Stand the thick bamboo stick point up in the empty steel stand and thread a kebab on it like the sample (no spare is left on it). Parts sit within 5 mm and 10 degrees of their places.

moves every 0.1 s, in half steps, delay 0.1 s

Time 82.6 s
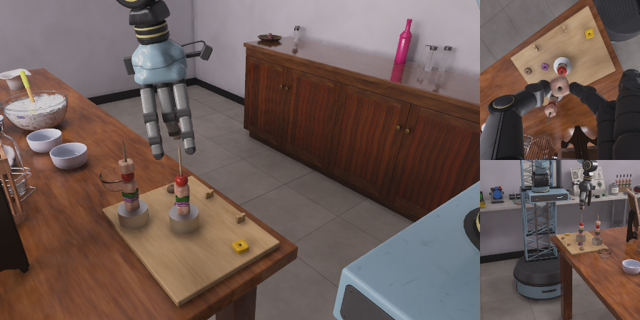C528 R467577427514599509512507401028t500473676i530606672m500524679r470600673e547444389

R500528502
R500530500
R500536500
R502548500499500506500
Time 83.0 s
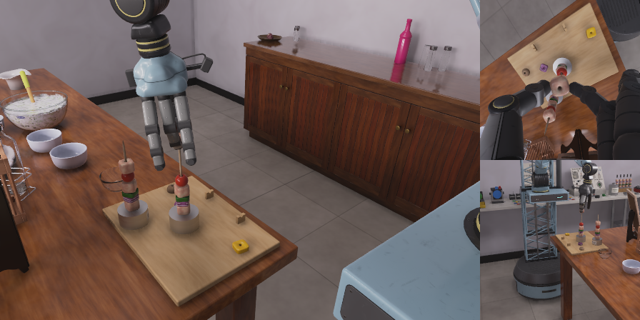C528 R466583427514599509512507401028t500473676i530606672m500524679r470600673e545446391

R503556503498498514500
R505560503497498520500
R505556503497498520500
R504544501498500516500
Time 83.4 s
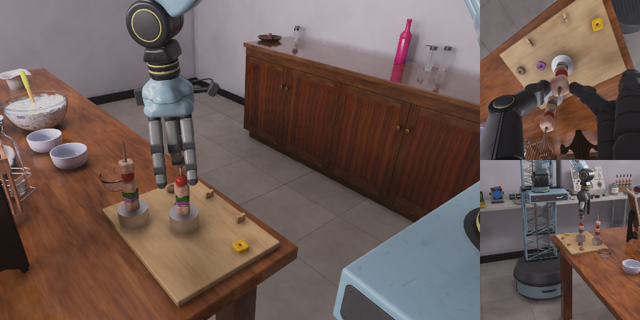C528 R467595428505600507513506401028t500473676i530606672m500524679r470600673e544449394

R502530500499500510500
R500518500500500506500
hold
hold
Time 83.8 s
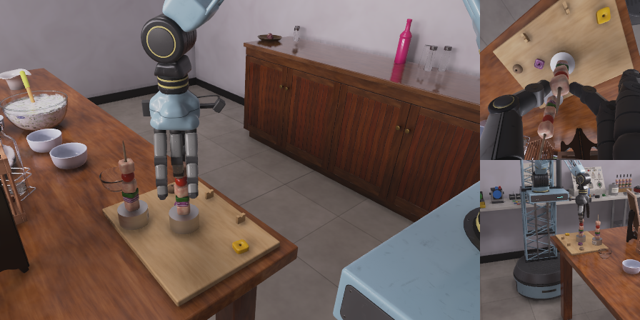C528 R467600428499600507512507401028t500473676i530606672m500524679r470600673e545450397

hold
hold
Rt500503499i500503498m500495498
Rt500499500i500501500m500499500
Rm500501500
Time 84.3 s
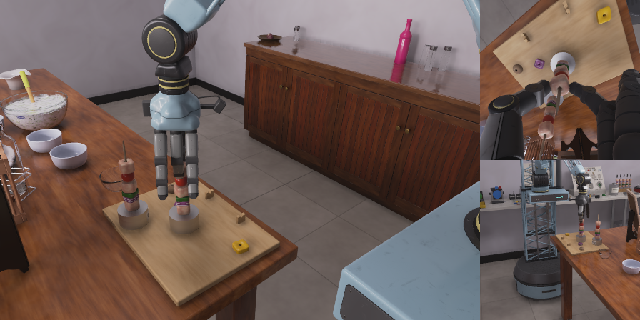C528 R467600428499600507512507401028t500473676i530605672m500525679r470600673e545450397

Rt500499500
R500498500t500499500i500500501m500501500
R502494500t500499500i500501499m500501500r500502499
R502482500t500495500i500502499m500505500r500503498
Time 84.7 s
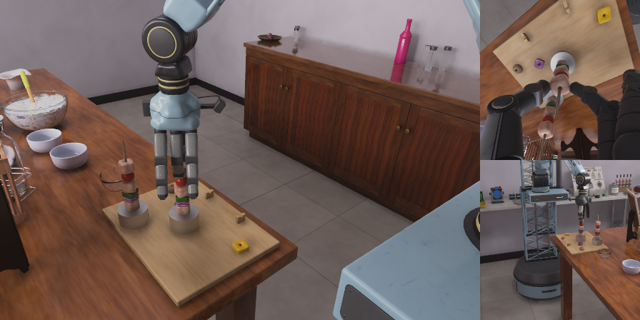C528 R467600428499600507512507401032t500472676i530607671m500527679r470600673e545450397

R508468500t500492499i500508494m500507499r500512493
R526444503498500500500t500490499i500512492m500509499r500514491
R548422506496500499500t500489499i500517487m500510499r500513491
R570404510494500499500t500489500m500511500r500511493
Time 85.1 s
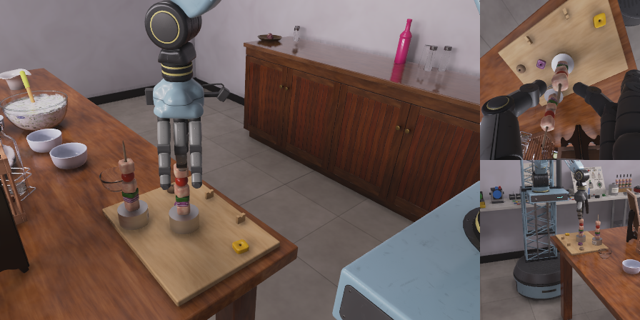C528 R470592428499600506512506401046t500464676i530610669m500534678r470612666e549446395

R584398511492500498500t500488500i500509492m500512500r500507495
R581402512492500498500t500490500i500505496m500510500r500506496
R572414510492500498500i500505496r500505496
R550438507i500504497
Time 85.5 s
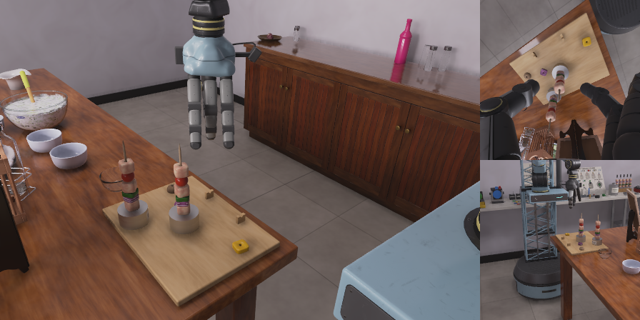C528 R486572430499600502512502401071t500452676i530619662m500546678r470621660e567436386

R532462504496500499500i500505496m500501500
R516484504
hold
R500500500
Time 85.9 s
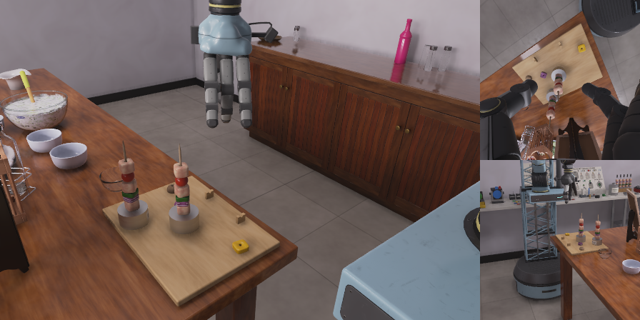C528 R492565431499600500512500401075t500450676i530624658m500548678r470625657e573432379

hold
hold
hold
hold
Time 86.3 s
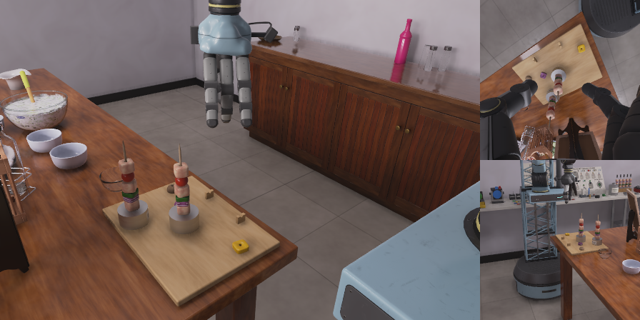C528 R492565431499600500512500401075t500450676i530625657m500548678r470625657e573433380

hold
hold
hold
hold
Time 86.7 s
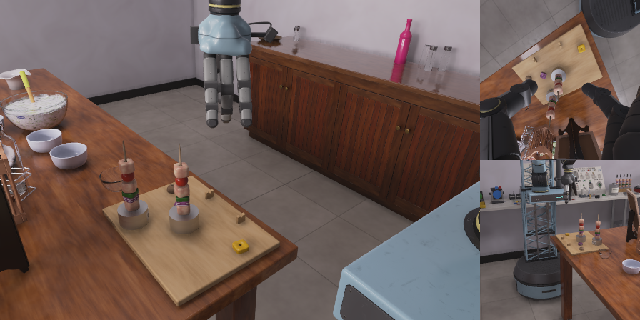C528 R492565431499600500512500401075t500450676i530625657m500548678r470625657e573433380

hold
hold
hold
hold
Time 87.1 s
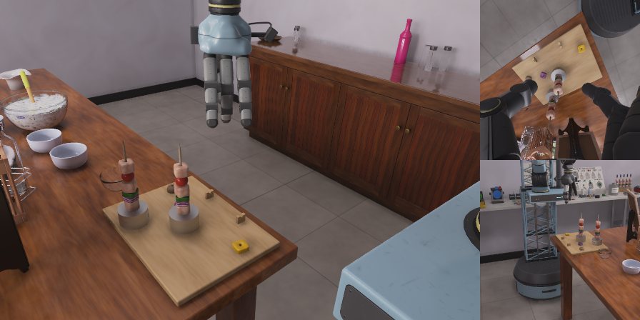C528 R492565431499600500512500401075t500450676i530625657m500548678r470625657e573433380

done
